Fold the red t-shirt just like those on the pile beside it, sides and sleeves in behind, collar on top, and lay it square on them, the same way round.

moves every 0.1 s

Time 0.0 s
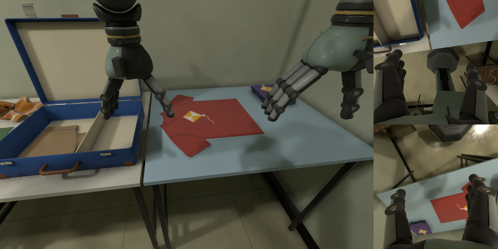C537 R559542319500600500400500509126t500425645i523574647m500574647r477574647e589479249 L470550333501600500600499491126t500576645i523426647m500426647r477426647e419481275 E506536

R500499499 L500499499
B503497503
B512489512
B523479524
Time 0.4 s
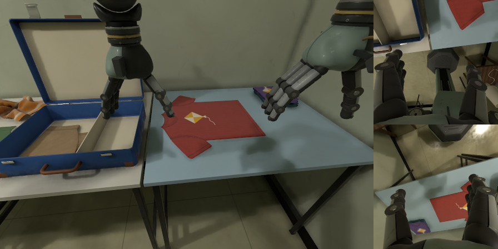C537 R559541319500600501400500509126t500425645i523574647m500574647r477574647e589479248 L471550333501600500600499491126t500576645i523426647m500426647r477426647e419481276 E506536

B532471533
B539465539
B542463542
R499499498 B542463543
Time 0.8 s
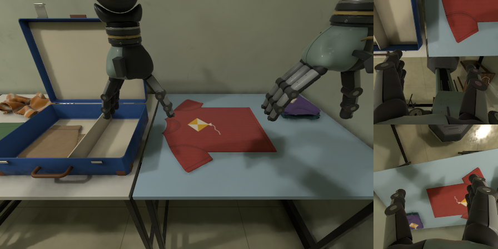C537 R559542319500600500400500509126t500425645i523574647m500574647r477574647e586479245 L470550333501600500600499491126t500576645i523426647m500426647r477426647e417481274 E506536

B538467539
B530474531
B519483520
B508492509
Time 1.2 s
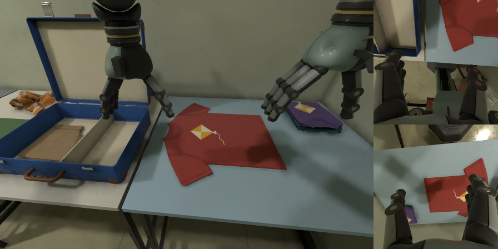C537 R559542318500600500400500509126t500425645i523574647m500574647r477574647e588479247 L470550332501600500600499491126t500576645i523426647m500426647r477426647e417481273 E506536

hold
hold
hold
hold
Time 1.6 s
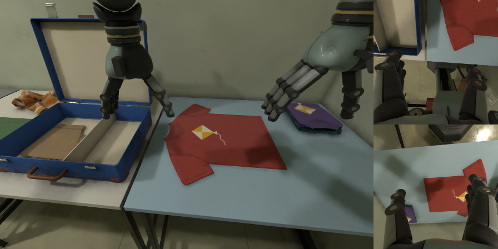C537 R559542319500600500400500509126t500425645i523574647m500574647r477574647e589479249 L471550333501600500600499491126t500576645i523426647m500426647r477426647e419481275 E506536

L501501501
hold
hold
hold
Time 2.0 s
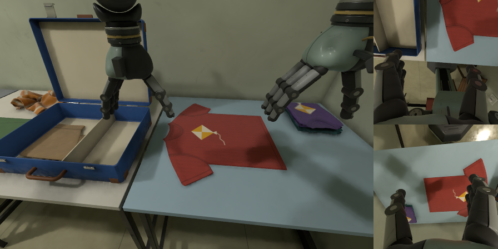C537 R559542319500600500400500509126t500425645i523574647m500574647r477574647e589479249 L470550333501600500600499491126t500576645i523426647m500426647r477426647e419481275 E506536

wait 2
L500500499
R500500499e503498503 Le499498503
Re506496503 Le497496505
Re508495504 Le495495506
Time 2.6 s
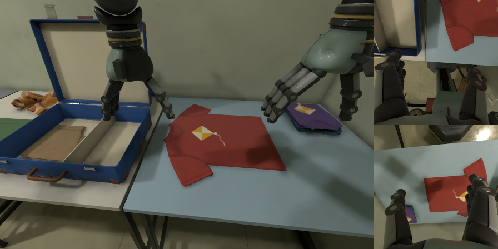C537 R559544319500600500400500509126t500425645i523574647m500574647r477574647e590479249 L471552333501600500600499491126t500576645i523426647m500426647r477426647e418482276 E506536

R499500499e509494505 Le495494507
R499500499e510493505 Le494492508
Re511492506 L500501499e493491508
Re512491506 Le493490509
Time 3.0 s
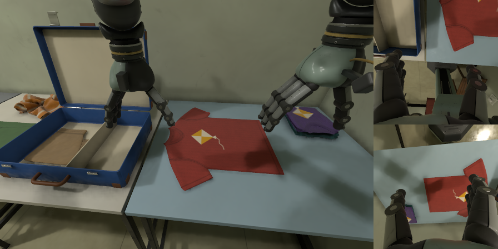C537 R559549319500600500400500509126t500425645i523574647m500574647r477574647e595482251 L470558333501600500600499491126t500576645i523426647m500426647r477426647e415484278 E506536

Re512489507 Le493489510
R500500499e512488507 Le493488510
Re511488508 Le494488510
Re510488508 L500499498e494488510
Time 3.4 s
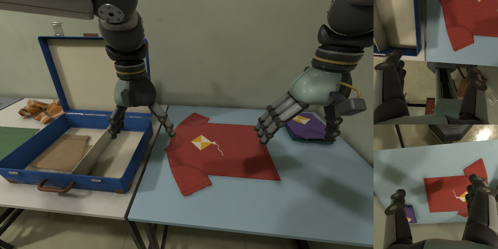C537 R559558319500600500400500509126t500425645i523574647m500574647r477574647e600486253 L470567333501600500600499491126t500576645i523426647m500426647r477426647e412488282 E506536

Re509488508 L500499498e495488510
Re509488508 Le496488510
Re508488508 Le496488509
R499499498e507488508 Le497488509
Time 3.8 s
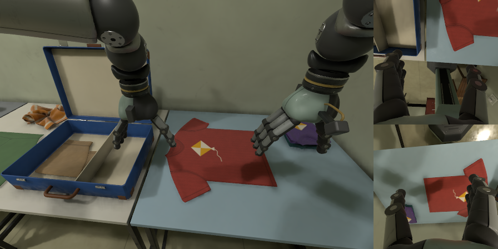C537 R559568319500600500400500509126t500425645i523574647m500574647r477574647e604489256 L470576333501600500600499491126t500576645i523426647m500426647r477426647e410491286 E506536

Re506488508 Le497489509
Re505489507 Le498490508
Re504491507 L500499498e499491507
Re503492506 L500498498e499492506
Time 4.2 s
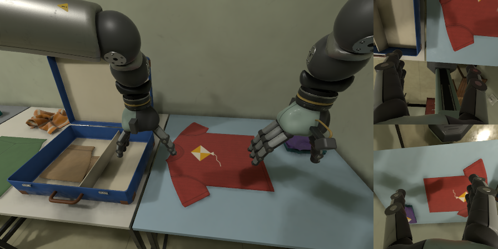C537 R559576318500600500400500509126t500425645i523574647m500574647r477574647e606492259 L470584332501600500600499491126t500576645i523426647m500426647r477426647e409495289 E506536

Re502493505 Le499494505
Re501495504 Le500495504
hold
R500498499
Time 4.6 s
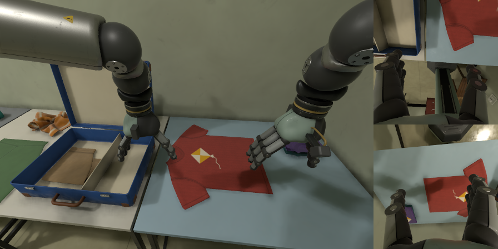C537 R559579319500600500400500509126t500425645i523574647m500574647r477574647e607494260 L470587332501600500600499491126t500576645i523426647m500426647r477426647e409496291 E506536

R500498499
hold
hold
E498502
E484516
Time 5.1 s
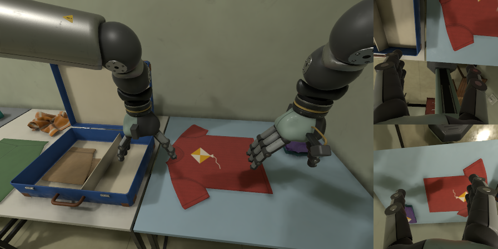C537 R559579319500600500400500509126t500425645i523574647m500574647r477574647e607493260 L470587332501600500600499491126t500576645i523426647m500426647r477426647e409496290 E505536

E463537
E449551
E455545
hold
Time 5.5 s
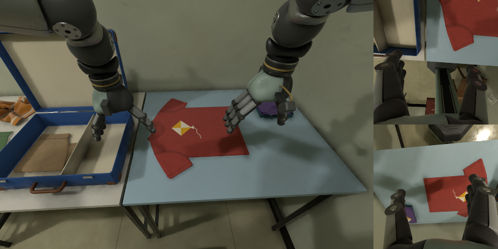C547 R542575329500600500400500491126t500425645i523574647m500574647r477574647e600490280 L453583328501600500600499508126t500576645i523426647m500426647r477426647e399492276 E496546

hold
hold
hold
hold
hold
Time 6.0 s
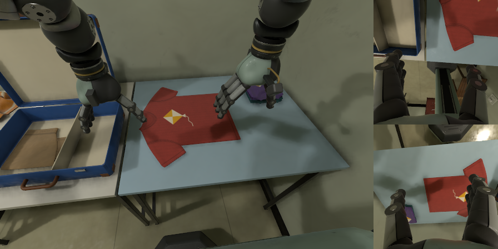C549 R538574332500600500401500487126t500425645i523574647m500574647r477574647e598489285 L449582326501600500599499513126t500576645i523426647m500426647r477426647e397491272 E493549

R500500499500499500500
R501503501500497500500t500502500i500499500m500499500r500499500 L500502501500497500500t500498501i500501501m500501501r500501501
R502506504500494500500t500506502i500497501m500497501r500497501e501505510 L501505504500494500500t500494502i500503501m500503501r500503501
R502508506500492500500t500502500i500497500m500497500r500497500 L501507505500492500500t500497500i500503500m500503500r500503500
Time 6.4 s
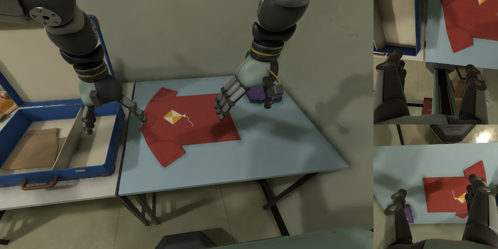C549 R539577333500600500402500481126t500428646i523572647m500572647r477572647e598491286 L449585328501600500598499519126t500573646i523428647m500428647r477428647e398492273 E493549

R502509507500491500500t500504502i500498501m500498501r500498501 L501508506500491500500t500496501i500502500m500502500r500502500
R502510507500491500500t500511503i500494502m500494502r500494502 L501508505500491500500t500489504i500505502m500505502r500505502
R502510507500490500500t500501499i500499499m500499499r500499499 L501507505501490500500t500500499i500501499m500501499r500501499
R503510507500489500500t500500498i500498499m500498499r500498499e500508510 L502509506501490500500t500499498i500503499m500503499r500503499
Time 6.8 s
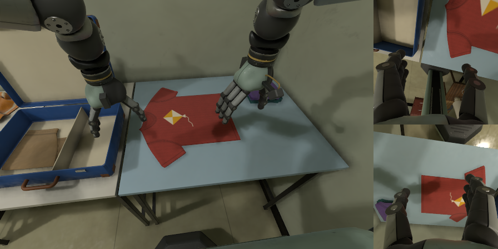C549 R540582337500600500406500466117t500433647i523568648m500568648r477568648e598492289 L449589330501600500594499533118t500568647i523432648m500432648r477432648e398495277 E493549

R503511508501489500500t500498497i500499498m500499498r500499498e502512513 L502509507500489500500
R503512509501489500500t500501498i500497499m500497499r500497499e500511512 L502510508500489500500t500499498i500503499m500503499r500503499
R503512509500489500500t500503500i500496500m500496500r500496500 L501510508501488500500t500497499i500504500m500504500r500504500
R503512509500488500500t500504500i500495500m500495500r500495500 L501511507500488500500i500505500m500505500r500505500
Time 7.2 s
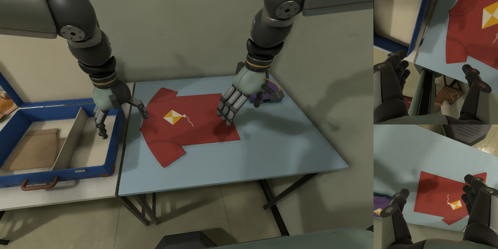C549 R541587341500600500413500451113t500433645i523564647m500564647r477564647e598497294 L450593334501600500587499549113t500567645i523435647m500435647r477435647e399498281 E493549

R503513509500488500500i500495500m500495500r500495500 L501510507500488500500t500496500i500505500m500505500r500505500
R503513510500487500500t500503500i500495500m500495500r500495500 L502511508501487500500t500497500i500505500m500505500r500505500
R503513510500487500500t500504500i500495500m500495500r500495500 L502511508501487500500t500496500i500505500m500505500r500505500
R503514510501487500500t500505500i500495500m500495500r500495500e498510511 L502511508500487500500i500505500m500505500r500505500
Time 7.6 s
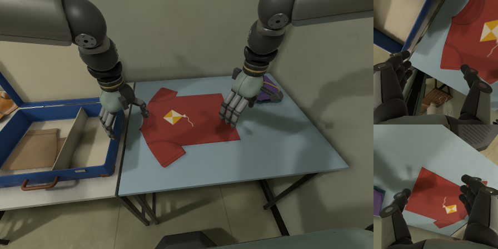C549 R542593346500600500425500434103t500437645i523558647m500558647r477558647e597499297 L451599338500600500576499565103t500563645i523441647m500441647r477441647e401501285 E493549

R503514510501487500500i500495500m500495500r500495500e500513512 L502511508500487500500t500496500i500505500m500505500r500505500
R503514510500487500500t500506500i500495500m500495500r500495500e499512511 L502512508500487500500t500493500i500505500m500505500r500505500
R503514510500487500500t500504499i500495500m500495500r500495500e498512511 L501512509501487500500t500495500i500505500m500505500r500505500
R503514510500486500500t500506499i500495500m500495500r500495500e498512511 L501512509501487500500t500494500i500505500m500505500r500505500
